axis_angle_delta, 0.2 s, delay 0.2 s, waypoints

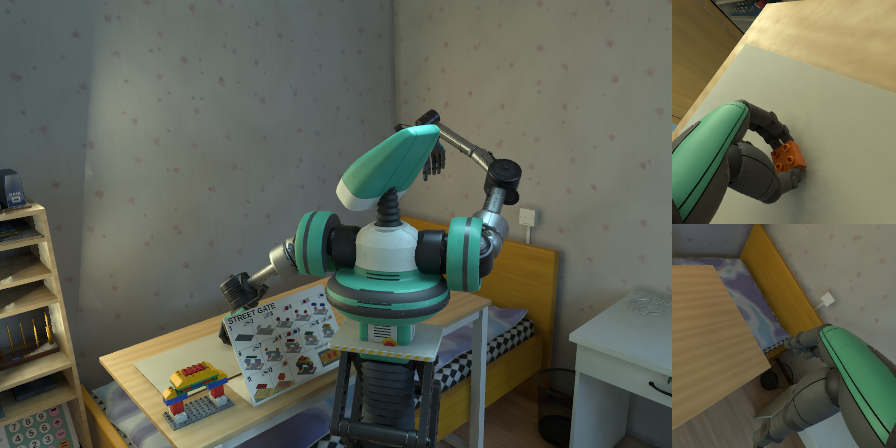R 528 -20 604, 0 0 -100, 100 0 0, 96, tips 15 -12 123, 21 106 124, 4 106 125, -13 107 122, -28 104 102. L 247 654 25, 0 0 -100, 59 -81 0, 26, tips 15 -27 124, 23 -68 125, 5 -68 125, -9 -40 59, -21 -39 54. Base. Camera -1336 -326 971, 91 32 -27, 32 -95 -4

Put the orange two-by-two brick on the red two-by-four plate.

right position: 0.0 0.0 0.0; rotation: 0.46 -0.85 -0.26 0.2; thumb: 0.0 0.0 0.0
left position: 0.0 0.0 2.0; gripper: 1.2; thumb: 0.3 -2.8 -1.0; index: -0.2 1.5 -0.4; middle: 0.0 1.4 -0.5; ring: -0.1 -0.1 -0.2; little: 0.0 -0.1 -0.2
base: 0.0 0.0 0.0
